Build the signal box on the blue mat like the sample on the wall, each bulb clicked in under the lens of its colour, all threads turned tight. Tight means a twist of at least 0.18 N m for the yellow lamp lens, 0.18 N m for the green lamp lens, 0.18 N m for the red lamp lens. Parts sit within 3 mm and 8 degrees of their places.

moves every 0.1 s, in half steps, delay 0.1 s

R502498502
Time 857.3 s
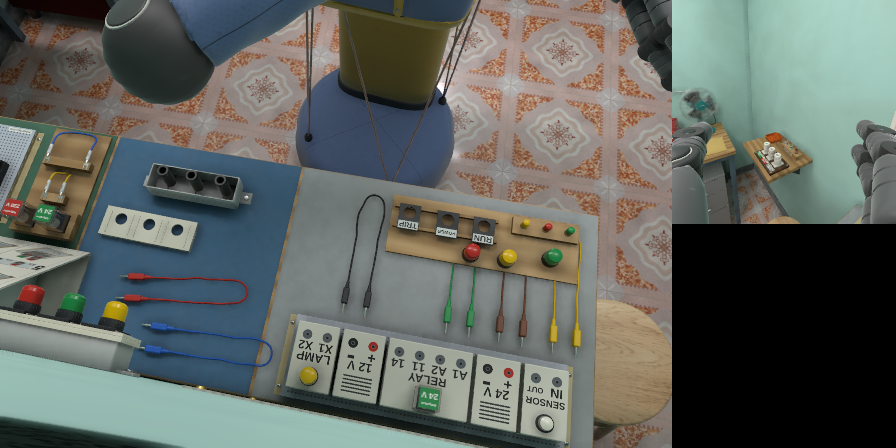C569 R607609348571507430430503429152t500408677i515590678m485590678e452614349

B497500506
B488500521
B478499538
B472499551
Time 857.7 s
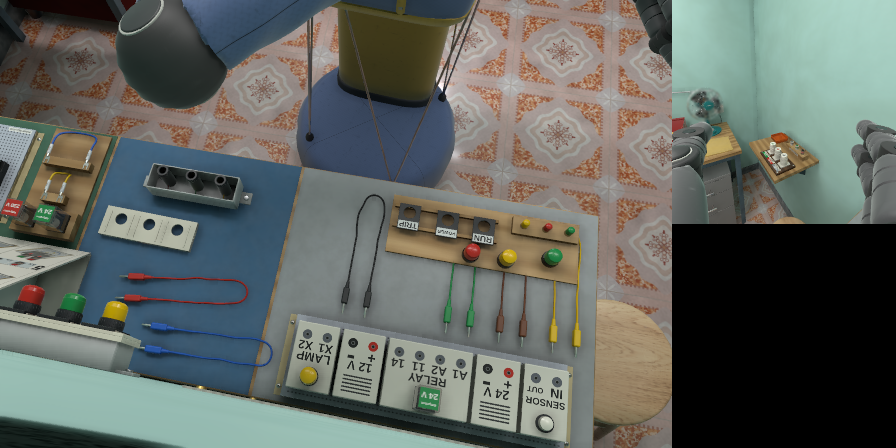C569 R613610353574507433433504426152t500408677i515590678m485590678e456614349

B470499554
R502500502 B473499548
B481499534
hold
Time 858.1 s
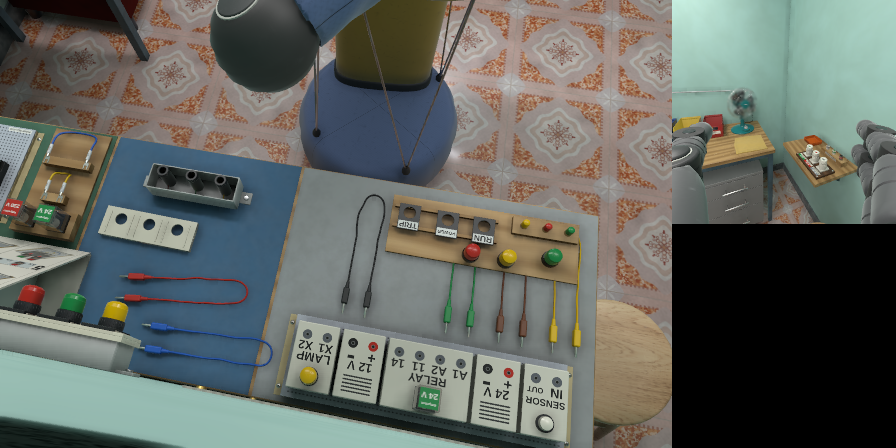C569 R635609380583507444444503417152t500408677i515590678m485590678e480614351

hold
hold
hold
hold
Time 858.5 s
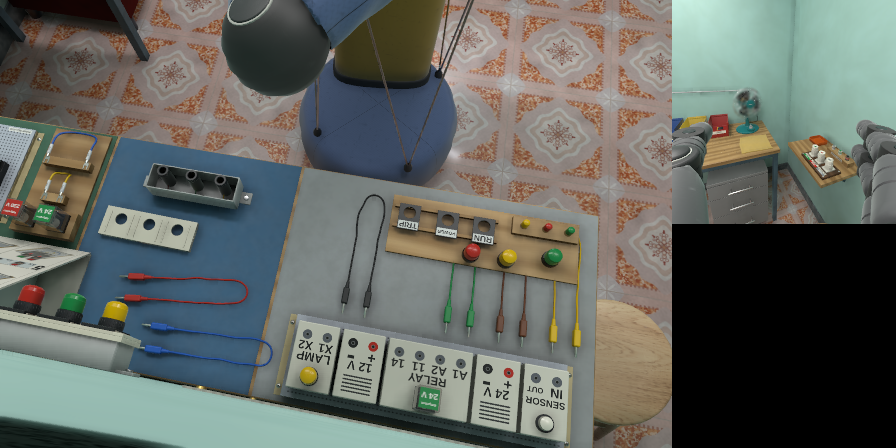C569 R636610381583507445445504417152t500408677i515590678m485590678e484614352

hold
hold
hold
R482506497504500502500
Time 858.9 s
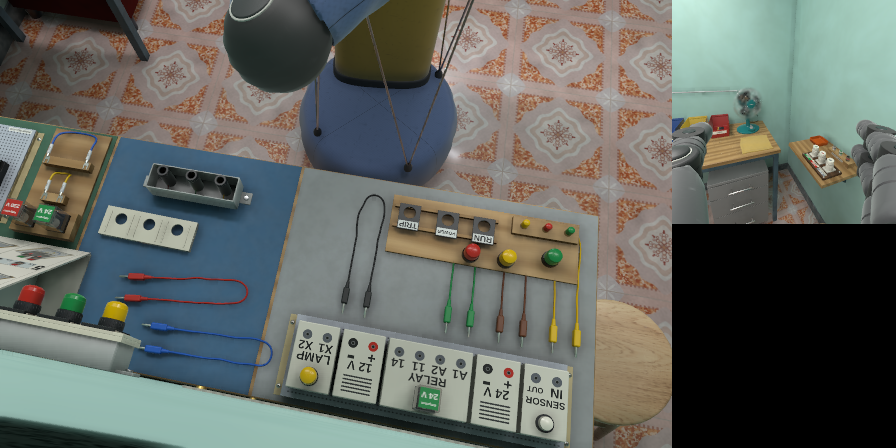C569 R636609382583507445445503416152t500408677i515590678m485590678e484614352

R459516493508502503500
R433526485513504507500
R416534481517504509500e416488501
R408538477519506509500e389454511
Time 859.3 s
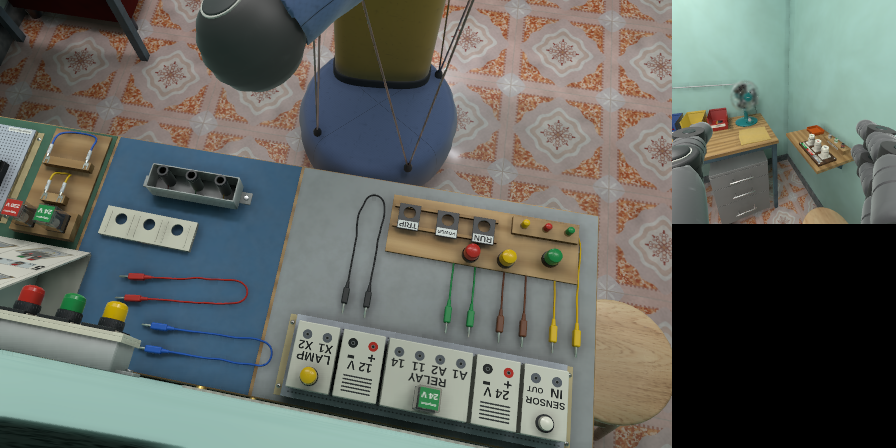C569 R626614379582513445444507418152t500408677i515590678m485590678e477612352

R404540476521506510500e383450517
R404538476521506510500e389478517
R408540475521506510500e385478523
R408542473519508513500e382464531
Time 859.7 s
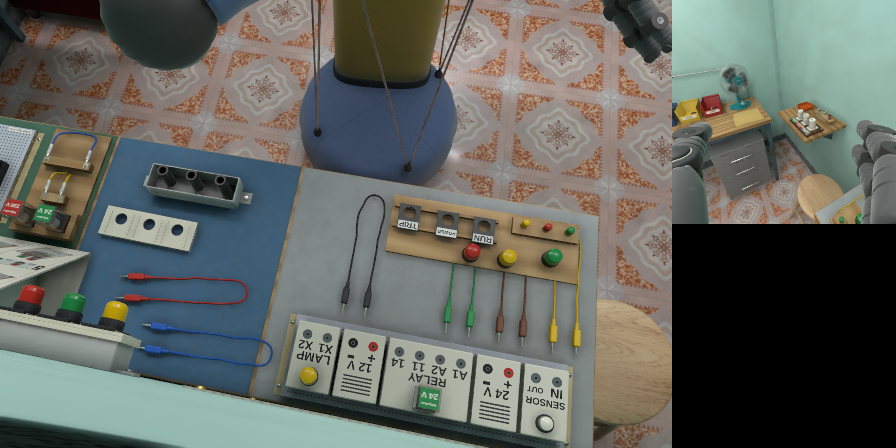C569 R602624373578527444439517422152t500408677i515590678m485590678e448604355

R406538475519508513500e384484531
R406540477519508511500e390516527
R408540475519508511500e394524529
R408540473519510511500
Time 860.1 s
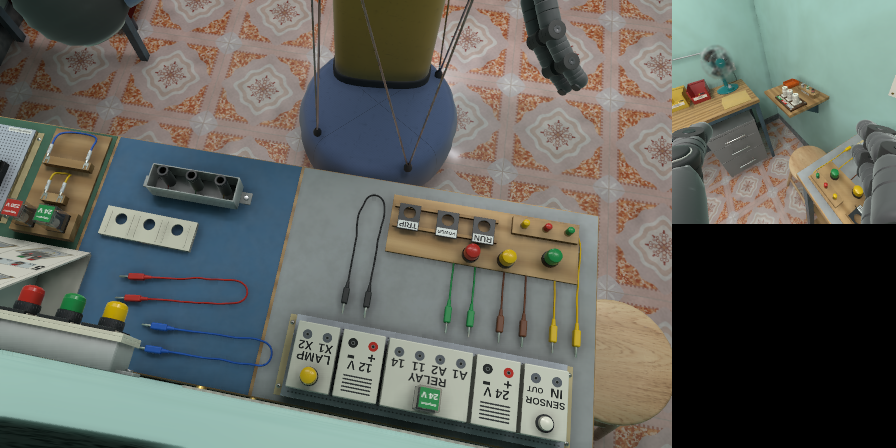C569 R584632368574538444434522428152t500408677i515590678m485590678e431602360

R408540475519510511500
R408540477519510511500
R406540477517510511500
R406540477517510511500
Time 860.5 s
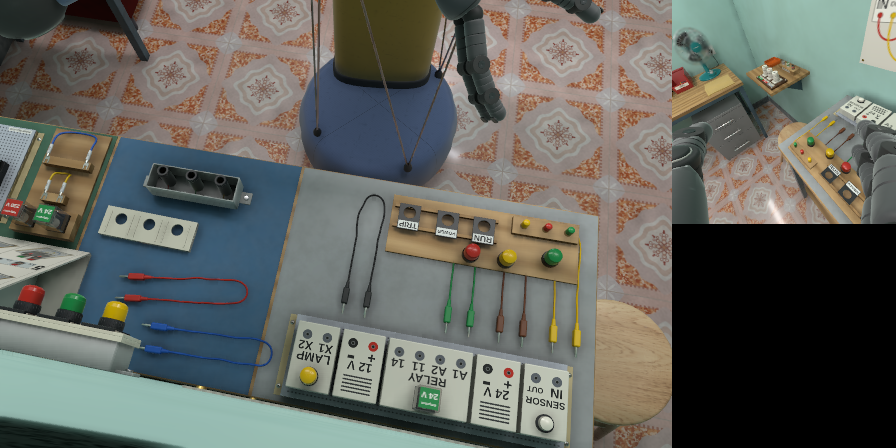C569 R560643361566552446427527437152t500408677i515590678m485590678e405609369

R406540479517512511500
R404538482517512513500e414510557
R406536483517512513500e408476574
R405534486517514511500e412480575
